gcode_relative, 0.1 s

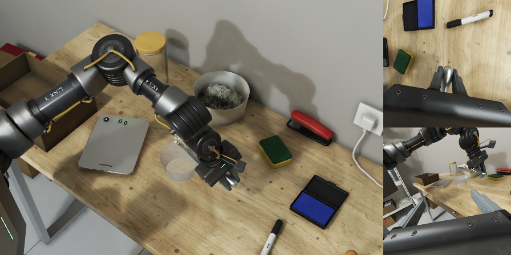R 460 -50 1006, -8 99 -7, 100 8 4, 110. L 658 242 963, 39 0 -92, -79 -52 -33, 22. Camera 470 -540 2080, 7 66 -75, 99 -12 -1

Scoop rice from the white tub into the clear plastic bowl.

T2 G91 G1 X-1.5 Y-3.6 Z0.1 A0.0 B0.1 C0.2 S0.0
